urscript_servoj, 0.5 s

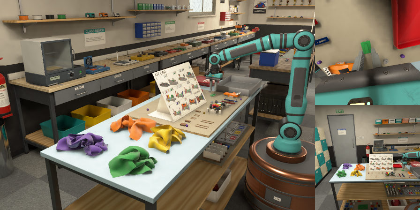R joints 29 -3 114 0 70 103, 534 -263 63, 0 0 -100, 74 -67 0, 22. Base. Camera 1181 1577 618, -12 -93 -33, -99 13 0
servoj([0.5090, -0.0607, 1.9858, 0.0042, 1.2130, 1.7977])
rq_move(204)
set_base([0.000, 0.000, 0.0000])

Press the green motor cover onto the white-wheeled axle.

servoj([0.5063, -0.0582, 2.0044, 0.0040, 1.1921, 1.8000])
